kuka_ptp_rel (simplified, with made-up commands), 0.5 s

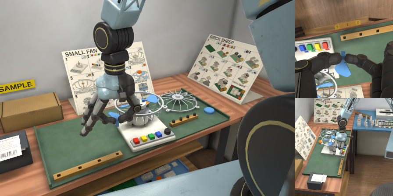R joints 0 30 16 125 -17 25 -59, 571 125 151, 2 2 -100, 4 100 2, 5, tips 0 -17 158, 30 105 172, 0 12 160, -30 101 174. Torso joints 571. Camera -49 235 566, 84 -29 -46, -32 -95 1

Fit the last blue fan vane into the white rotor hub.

PTP_REL {A1 -5.13, A2 -0.84, A3 -9.88, A4 -3.31, A5 10.31, A6 2.33, A7 24.90}
GRIP(0.0)
